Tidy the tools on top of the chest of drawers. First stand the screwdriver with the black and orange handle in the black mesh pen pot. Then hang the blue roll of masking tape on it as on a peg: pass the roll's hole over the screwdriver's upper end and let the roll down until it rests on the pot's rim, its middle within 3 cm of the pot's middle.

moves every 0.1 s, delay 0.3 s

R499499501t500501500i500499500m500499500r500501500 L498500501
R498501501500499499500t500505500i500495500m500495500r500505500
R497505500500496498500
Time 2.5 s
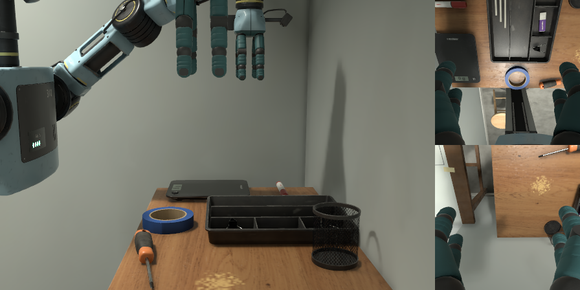C511 R499506391500600500500500600112t519434631i519566631m481566631r481434631e426476383 L519511508500600500500500400112t519566631i519434631m481434631r481566631e453481538

R495511499501492496500t500502500i500499500m500499500r500501500
R494518497501487494500t500507502i500489503m500489503r500511503
R492524496502483492500t500501500i500499500m500499500r500501500
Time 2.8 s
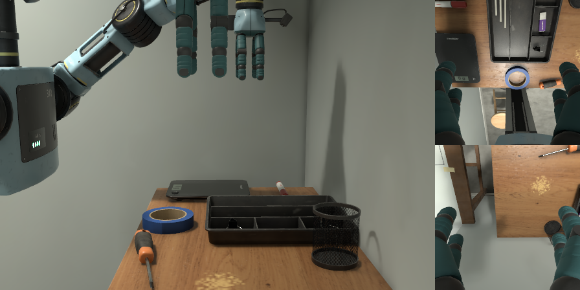C511 R499506391500600500499500600112t519436631i519564631m481564631r481436631e426476383 L519511508500600500500500400112t519566631i519434631m481434631r481566631e453481538

R491528495502480491500t500507501i500489502m500489502r500511502
R491530494502479490500t500511501i500483502m500483502r500517502
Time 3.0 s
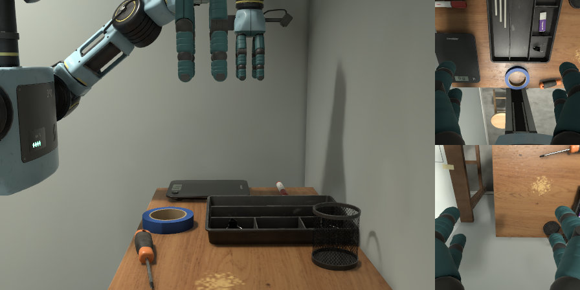C511 R498508391502600501496500600107t519439631i519561631m481561631r481439631e425477381 L519511508500600500500500400112t519566631i519434631m481434631r481566631e453481538

R491530495502478490500t500498499i500503499m500503499r500497499
R491531495501478489500
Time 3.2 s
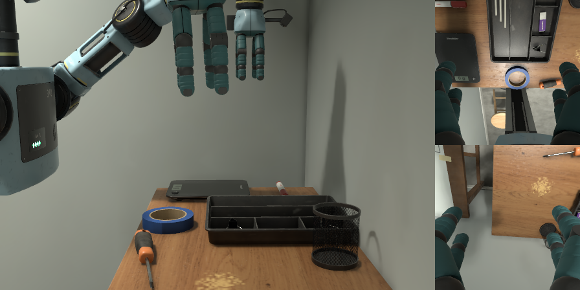C511 R497512390506600502486499599099t519442632i519557633m481557633r481443633e421480377 L519511508500600500500500400112t519566631i519434631m481434631r481566631e453481538

R491531495501478489500i500512497m500512497r500488497
R491531495500478489500
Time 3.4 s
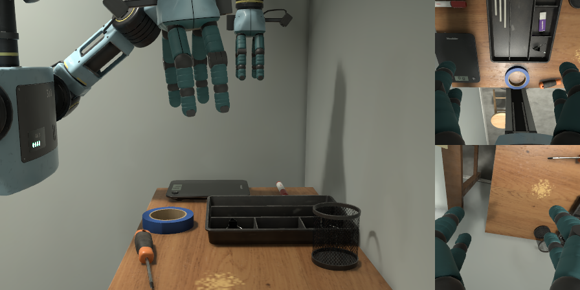C511 R496517389511599504474499597090t519446633i519552634m481552634r481448634e417484372 L519511508500600500500500400112t519566631i519434631m481434631r481566631e453481538

R491531495499479489500
R491531495498479488500
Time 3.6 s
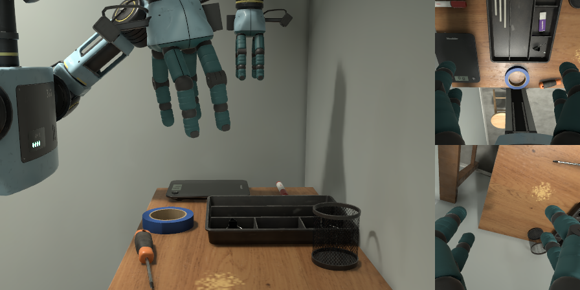C511 R495522388517598507462500593094t519443632i519554633m481554633r481446633e414490367 L519511508500600500500500400112t519566631i519434631m481434631r481566631e453481538

R491531495498479488500
R491532496497479488500
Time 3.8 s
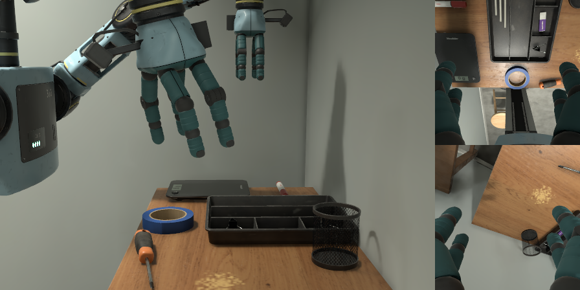C511 R494527387523597510451503587102t519440631i519559632m481559632r481441632e411498362 L519511508500600500500500400112t519566631i519434631m481434631r481566631e453481538

R492532496496479488500e501585500
R492532496496480487500e498579508
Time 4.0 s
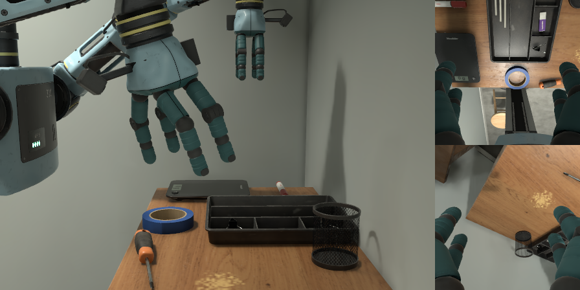C511 R492533385528595512441507580104t519440631i519560631m481560631r481440631e408507359 L519511508500600500500500400112t519566631i519434631m481434631r481566631e453481538

R491532495495481487500
R491531495494481487500
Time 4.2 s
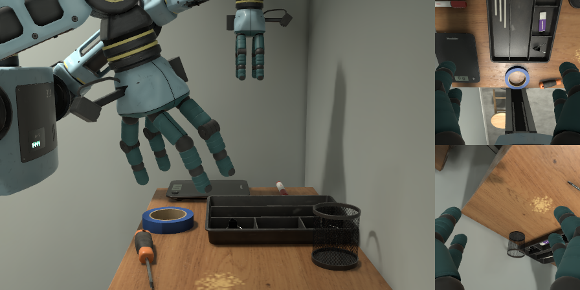C511 R491538384533593515432513572104t519440631i519560631m481560631r481440631e408522356 L519511508500600500500500400112t519566631i519434631m481434631r481566631e453481538

R493529497493481488500 L498499502
R499523503492481490500
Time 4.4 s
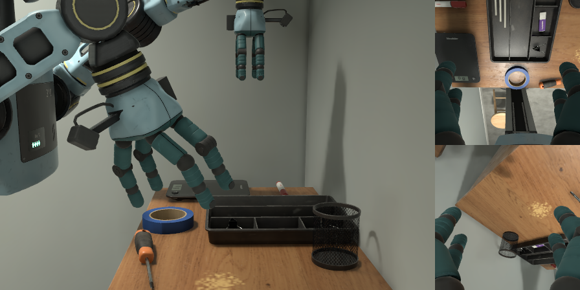C511 R491544384539591518425520562104t519440631i519560631m481560631r481440631e408536357 L519511508500600500500500400112t519566631i519434631m481434631r481566631e453481538

R507516512490481491500
R516508521488481493500
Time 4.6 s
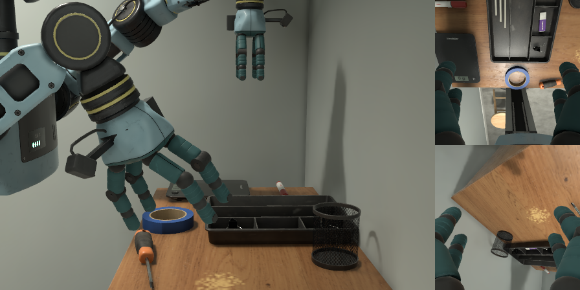C511 R489549383544588520420528553104t519440631i519560631m481560631r481440631e406548360 L519511508500600500500500400112t519566631i519434631m481434631r481566631e453481538

R523501529486481494500
R527496534485481495500
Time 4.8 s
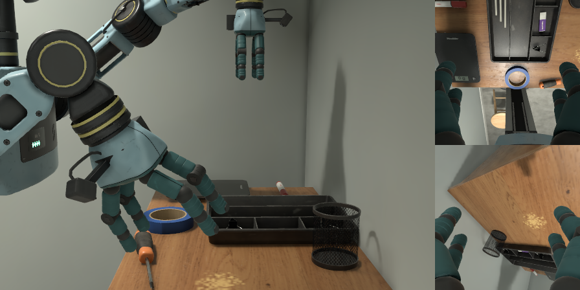C511 R489553383548585521417536542104t519440631i519560631m481560631r481440631e404554363 L519511508500600500500500400112t519566631i519434631m481434631r481566631e453481538

R528494537485481495500
R524495530487484496500e525463493
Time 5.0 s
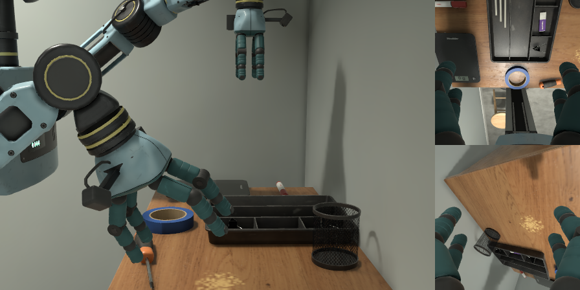C511 R491556386549585521414542530104t519440631i519560631m481560631r481440631e404554363 L519511508500600500500500400112t519566631i519434631m481434631r481566631e454481538

R521495526488486496500e535500506
R520495525490487496500e540520513
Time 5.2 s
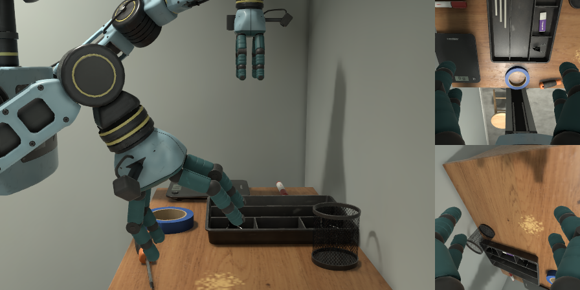C511 R496555391549585519413546516104t519440631i519560631m481560631r481440631e407548360 L520511508500600500500500400112t519566631i519434631m481434631r481566631e453481538

R522495528489486497500e545520517
R525494532488484497500
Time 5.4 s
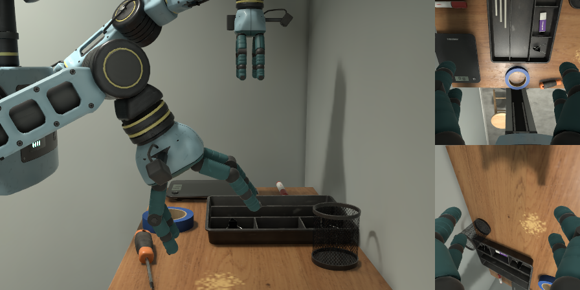C511 R501555397549586517413549503104t519440631i519560631m481560631r481440631e410538358 L520511508500600500500500400112t519566631i519434631m481434631r481566631e453481538

R527493535486483497500
R528493537485482496500 L498500502
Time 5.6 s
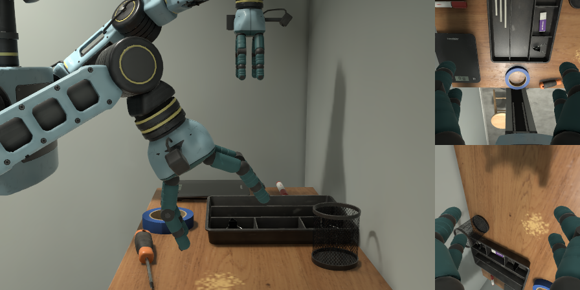C511 R504554401549586515414551493104t519440631i519560631m481560631r481440631e417541360 L519511508500600500500500400112t519566631i519434631m481434631r481566631e453481538

R528493537484481496500
R529493537484481497500
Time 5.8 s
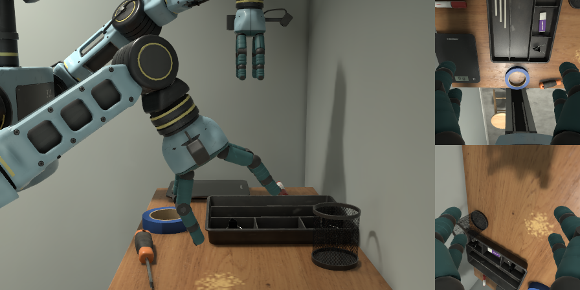C511 R508554405549586514416551482104t519440631i519560631m481560631r481440631e425544363 L520511508500600500500500400112t519566631i519434631m481434631r481566631e453481538

R529494536484481497500
R529494536485481498500
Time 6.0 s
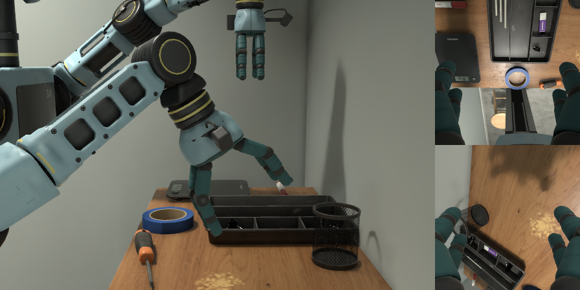C511 R513553411549586512419550469104t519440631i519560631m481560631r481440631e433546368 L520511508500600500500500400112t519566631i519434631m481434631r481566631e453481538

R528494536485481498500
R528494536485481498500
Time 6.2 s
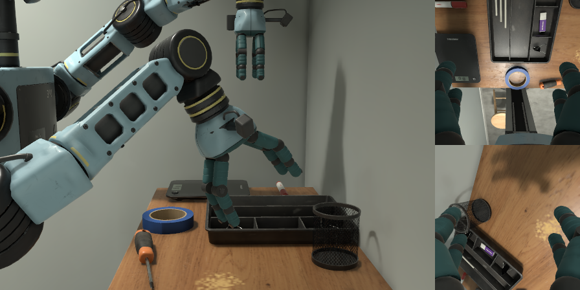C511 R518552418549587509424548455104t519440631i519560631m481560631r481440631e441546373 L520511508500600500500500400112t519566631i519434631m481434631r481566631e453481538

R528495536485481498500
R529495536485481498500
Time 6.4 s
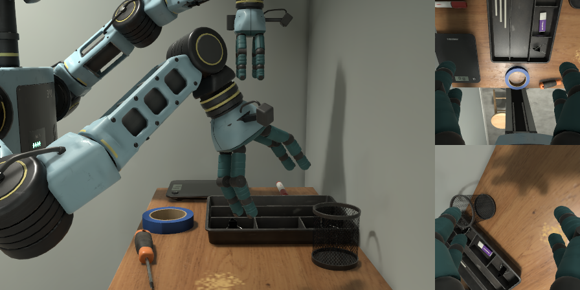C511 R524551424549587507431544443104t519440631i519560631m481560631r481440631e448544378 L520511508500600500500500400112t519566631i519434631m481434631r481566631e453481538

R529496535485482499500
R529497534485482499500
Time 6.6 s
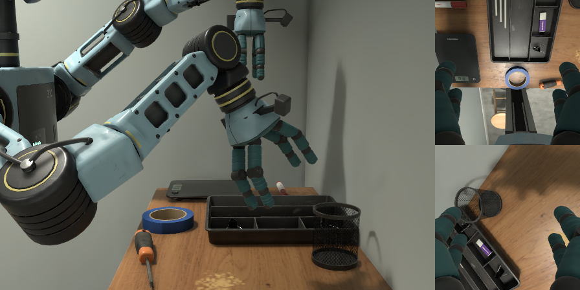C511 R529550430549587505438538432104t519440631i519560631m481560631r481440631e453542384 L520511508500600500500500400112t519566631i519434631m481434631r481566631e453481538

R528502530485481499500
R527510523485481499500
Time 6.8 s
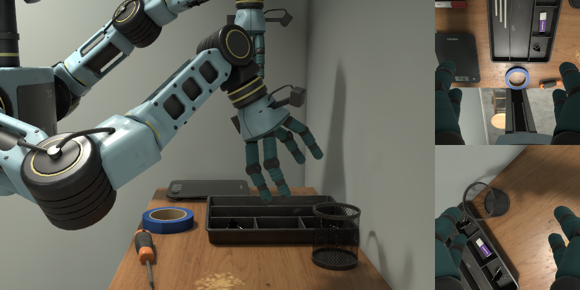C511 R534549436549587502447532422104t519440631i519560631m481560631r481440631e458540389 L520511508500600500500500400112t519566631i519434631m481434631r481566631e453481538

R525519515485481500500
R524528507486483500500
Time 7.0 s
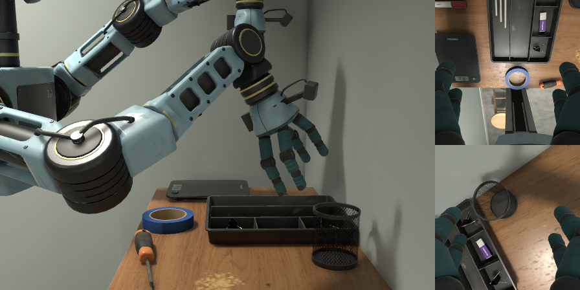C511 R539549442549587500455524414104t519440631i519560631m481560631r481440631e462536396 L520511508500600500500500400112t519566631i519434631m481434631r481566631e453481538

R520529501489485500500
R515525499492489500500
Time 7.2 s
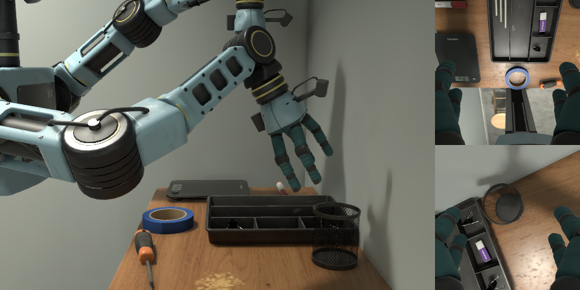C511 R544549446549587497466516407104t519440631i519560631m481560631r481440631e465534401 L520511508500600500500500400112t519566631i519434631m481434631r481566631e453481538

R509517498495493500500
hold
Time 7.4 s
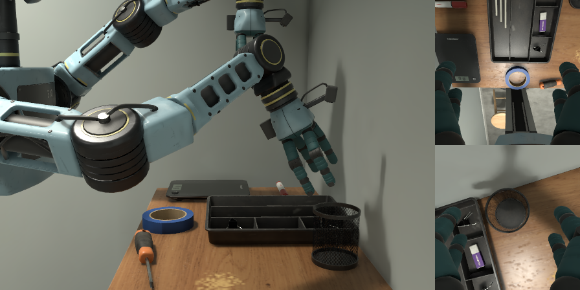C511 R548553448549587495476508403104t519440631i519560631m481560631r481440631e466533405 L520511508500600500500500400112t519566631i519434631m481434631r481566631e453481538

hold
hold
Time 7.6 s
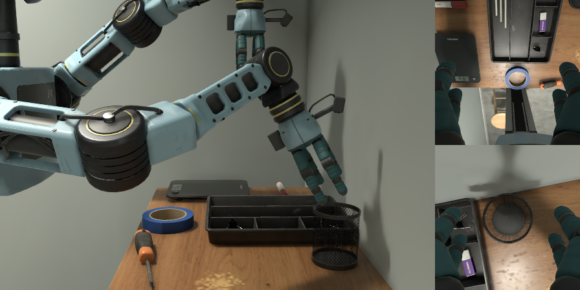C511 R551558448549587493483502401104t519440631i519560631m481560631r481440631e467534406 L520511508500600500500500400112t519566631i519434631m481434631r481566631e453481538

hold
hold
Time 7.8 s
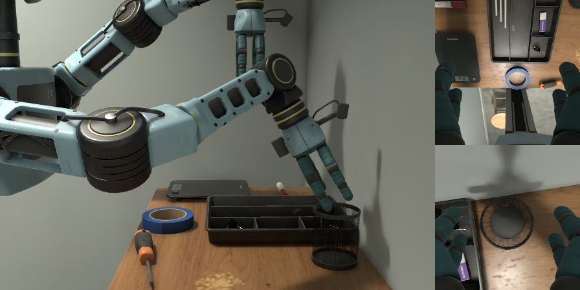C511 R552560448549587493486500401104t519440631i519560631m481560631r481440631e467534407 L520511508500600500500500400112t519566631i519434631m481434631r481566631e453481538

hold
hold
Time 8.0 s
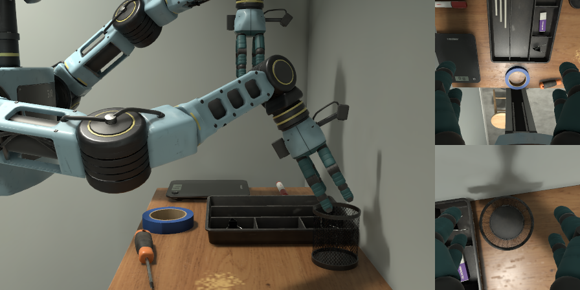C511 R552560448550587493486500401104t519440631i519560631m481560631r481440631e467534407 L520511508500600500500500400112t519566631i519434631m481434631r481566631e453481538

R497499501
hold
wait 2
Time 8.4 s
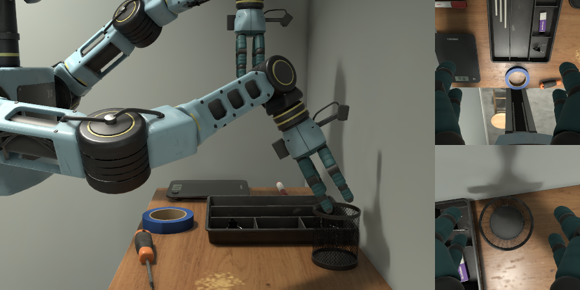C511 R552560448550587493486500401104t519440631i519560631m481560631r481440631e467534407 L520511508500600500500500400112t519566631i519434631m481434631r481566631e453481538

hold
R500502501
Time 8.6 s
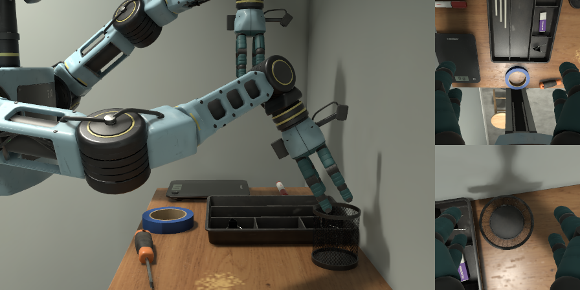C511 R552560448550587493486500401104t519440631i519560631m481560631r481440631e467534406 L520511508500600500500500400112t519566631i519434631m481434631r481566631e453481538

R500507501
R501514501
R502520501
R502524501
